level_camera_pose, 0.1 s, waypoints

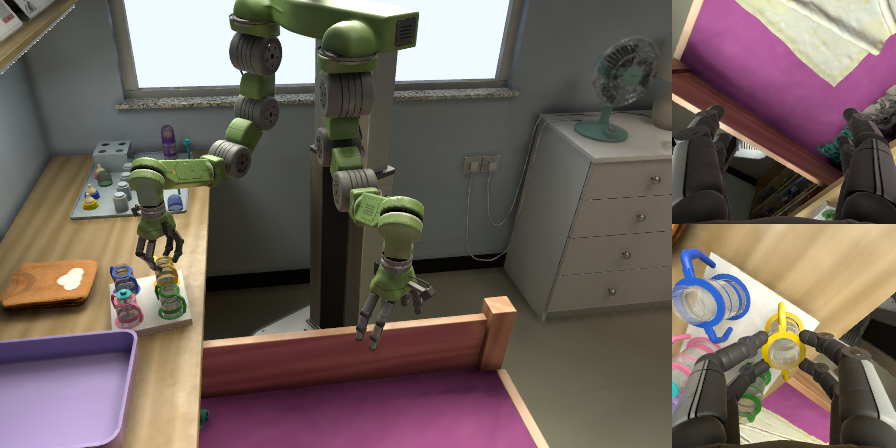R -435 877 1164, 0 100 0, 58 0 81, 32, tips 18 -24 146, 18 24 146, -18 24 146, -18 -25 146. L 135 783 844, 0 100 0, -69 0 -72, 126, tips 18 74 147, 18 -74 147, -18 -74 147, -18 74 147. Base. Camera 977, 2 54 84, 100 -3 0
R391719541500600500558500581032t500500500i500500500m500500500r500500500 L534696461500600500431500428126t500500500i500500500m500500500r500500500 B500500500

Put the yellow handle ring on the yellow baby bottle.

R391721541500600500558500582018t500508498i502487496m502489496r502512497
